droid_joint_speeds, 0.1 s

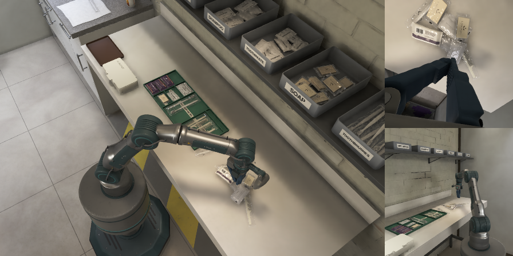R joints 43 26 73 0 80 121, 463 -409 117, 0 0 -100, 27 -96 0, 0. Torso joints 18. Base. Camera -61 -843 1422, 32 49 -81, 84 -55 0

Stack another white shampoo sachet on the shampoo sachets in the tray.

[0.06, 0.04, 0.12, -0.02, -0.19, -0.06, 1.00, 0.000, 0.000, 0.000, 0.00]
